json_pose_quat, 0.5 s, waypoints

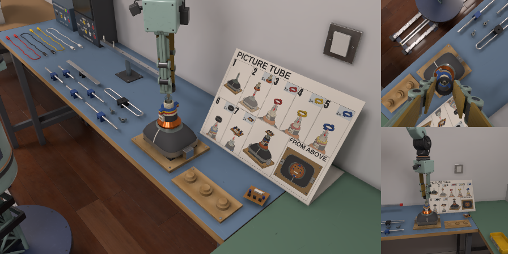R 558 350 237, 0 1 -100, -35 94 1, 40. Base. Camera 1012 -377 710, -37 71 -60, 88 47 1
{"arm": {"position": [0.558, 0.350, 0.237], "rotation": [0.002, -0.179, 0.984, 0.006], "gripper": 0.040}, "base": [0.000, 0.000, 0.000]}

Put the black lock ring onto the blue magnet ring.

{"arm": {"position": [0.558, 0.351, 0.216], "rotation": [0.002, -0.178, 0.984, 0.005], "gripper": 0.031}}
